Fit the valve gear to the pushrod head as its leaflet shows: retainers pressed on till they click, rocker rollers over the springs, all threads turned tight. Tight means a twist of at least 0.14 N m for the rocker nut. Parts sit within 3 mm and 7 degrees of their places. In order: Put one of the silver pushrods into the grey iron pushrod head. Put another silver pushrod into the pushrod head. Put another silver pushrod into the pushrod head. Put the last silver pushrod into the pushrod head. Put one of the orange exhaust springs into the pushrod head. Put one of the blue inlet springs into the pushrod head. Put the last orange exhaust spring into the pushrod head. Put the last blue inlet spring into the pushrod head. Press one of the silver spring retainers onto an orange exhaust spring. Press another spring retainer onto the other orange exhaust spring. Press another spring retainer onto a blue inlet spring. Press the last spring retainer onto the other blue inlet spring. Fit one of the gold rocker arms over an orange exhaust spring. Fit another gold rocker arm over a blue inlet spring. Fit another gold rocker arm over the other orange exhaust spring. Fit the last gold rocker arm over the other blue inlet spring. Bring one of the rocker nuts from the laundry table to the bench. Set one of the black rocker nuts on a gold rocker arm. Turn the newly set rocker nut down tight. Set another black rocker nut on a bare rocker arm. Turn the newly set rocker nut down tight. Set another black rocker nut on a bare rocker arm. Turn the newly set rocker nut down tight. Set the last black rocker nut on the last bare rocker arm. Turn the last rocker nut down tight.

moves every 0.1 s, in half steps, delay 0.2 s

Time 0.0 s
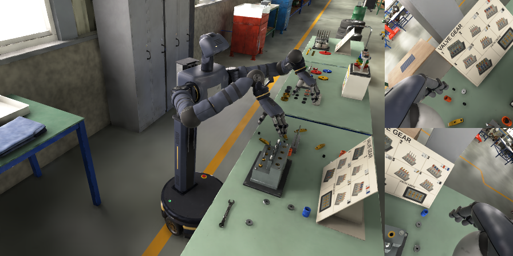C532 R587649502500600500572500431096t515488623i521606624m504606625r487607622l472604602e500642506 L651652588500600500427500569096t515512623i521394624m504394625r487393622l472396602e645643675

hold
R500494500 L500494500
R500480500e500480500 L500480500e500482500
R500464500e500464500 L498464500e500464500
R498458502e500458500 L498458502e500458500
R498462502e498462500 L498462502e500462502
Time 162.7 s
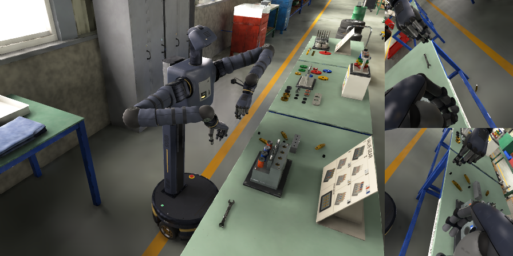C532 R530686531501600500566499576034t515522625i524571625m506571626r490541566l479539560e438645508 L567689597500600500545500589000t515457624i524448625m506449625r490459560l479460555e615620686

B489500505
hold
hold
hold
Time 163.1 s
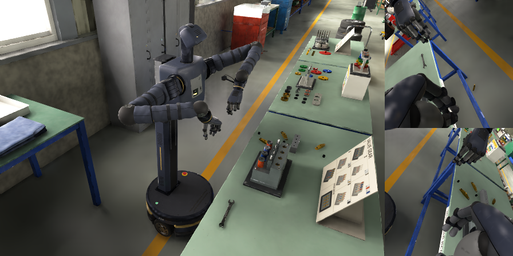C532 R523686540501600500562499578034t515522625i524571625m506571626r490541566l479539560e433645512 L558689607500600500542500591000t515457624i524448625m506449625r490459560l479460555e603620697

hold
hold
hold
L502500498
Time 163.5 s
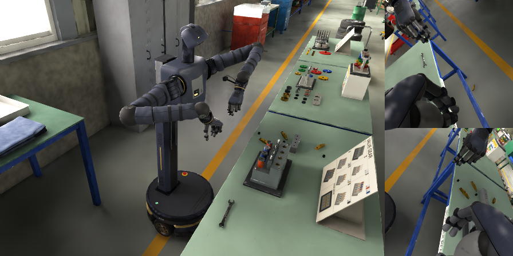C532 R525687539501600501562499578034t515522625i524571625m506571626r490541566l479539560e434645512 L560689606500600500542500591000t515457624i524448625m506449625r490459560l479460555e604620697

hold
hold
hold
R500502502 L498502502
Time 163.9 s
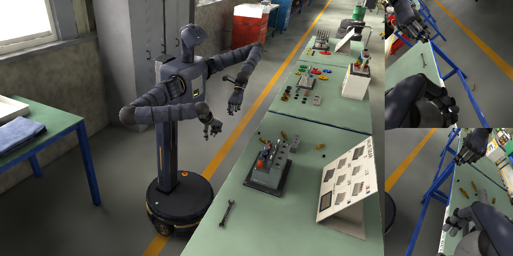C532 R525687539501600501563499578034t515522625i524571625m506571626r490541566l479539560e433645512 L560689606500600500542500591000t515457624i524448625m506449625r490459560l479460555e604620697

R500510500e500510500 L500510500e500510500
R500516500e500518500 L500518500e500518500
R500522500e500524500 L500522500e500524500
R500528500e500528500 L500526500e500528500
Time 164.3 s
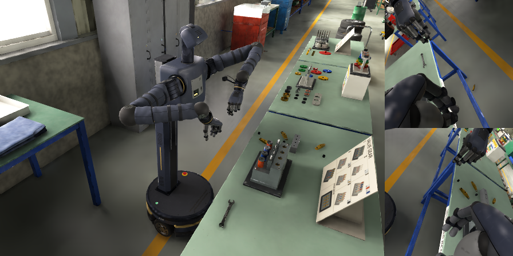C532 R524688539501600500562499578034t515522625i524571625m506571626r490541566l479539560e434646512 L559690606500600500542500591000t515457624i524448625m506449625r490459560l479460555e604621697

R500532500e500534500 L500534500e500534500
R500538500e500538500 L500540500e500538500
R500544500e500540500 L500544500e500542498
R500550500e500542500 L500550500e502544498
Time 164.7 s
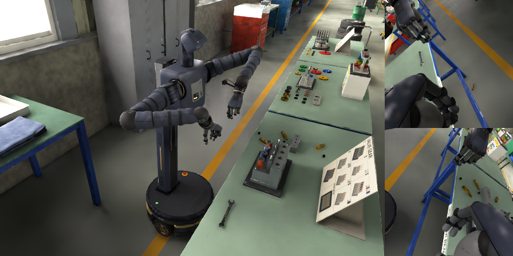C532 R524694539501600501562499578034t515522625i524571625m506571626r490541566l479539560e433652512 L559697606500600500542500591000t515457624i524448625m506449625r490459560l479460555e604627697

R500548500e500542500 L500548500e502544498
R500540500e500540500 L500540500e500540500
R500538500e500540500 L500538500e500540500
R500540500e500540500 L500540500e500540500
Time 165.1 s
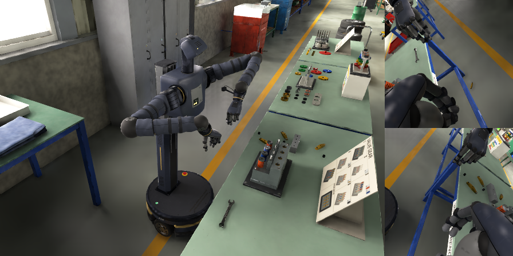C532 R524705539501600501562499578034t515522625i524571625m506571626r490541566l479539560e433662512 L559707606500600500542500591000t515457624i524448625m506449625r490459560l479460555e604637696

R500540500e500540500 L500540500e500540500
R500540500e500540500 L500540500e500540500
R500538502e500540500 L500538502e500540502
R500540502e500540500 L500540502e500540500
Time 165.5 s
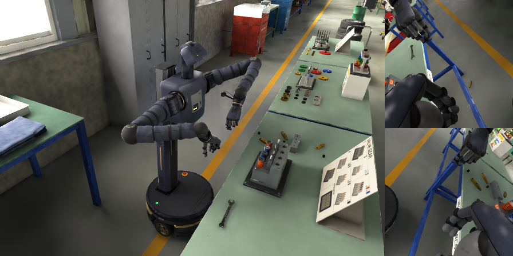C532 R525713539501600501563499578034t515522625i524571625m506571626r490541566l479539560e433671512 L560716606500600500542500591000t515457624i524448625m506449625r490459560l479460555e604646696

R500538500e500538500 L500538500e500538500
R500538500e500538500 L500538500e500538500
R500536500e500538500 L500536500e500538500
R498536500e500538500 L500536500e500538500
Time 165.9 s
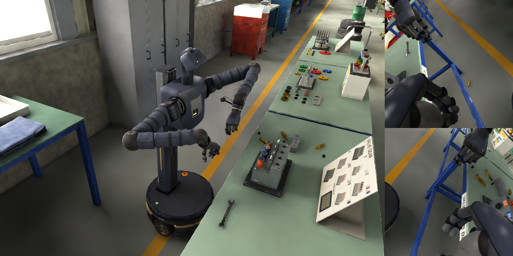C532 R525722539501600501563499578034t515522625i524571625m506571626r490541566l479539560e433679512 L560725606500600500542500591000t515457624i524448625m506449625r490459560l479460555e604655696

R498538500e500538500 L500538500e500538500
R500538500e500538500 L500538500e500538500
R500538500e500538500 L500538500e500538500
R500538500e500538500 L500538500e500538500
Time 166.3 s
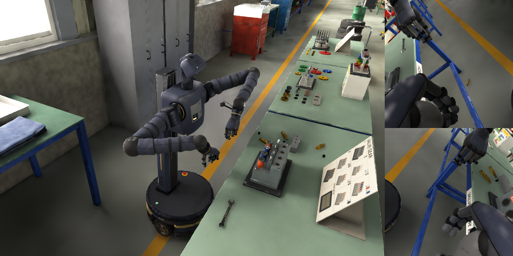C532 R524731539501600501562499578034t515522625i524571625m506571626r490541566l479539560e433688512 L560733606500600500542500591000t515457624i524448625m506449625r490459560l479460555e604663696

R500538500e500538500 L500538500e500538500
R500538500e500538500 L498538500e500538500
R500538500e500540500 L500538500e500538500
R500538502e500540500 L500538502e500538502
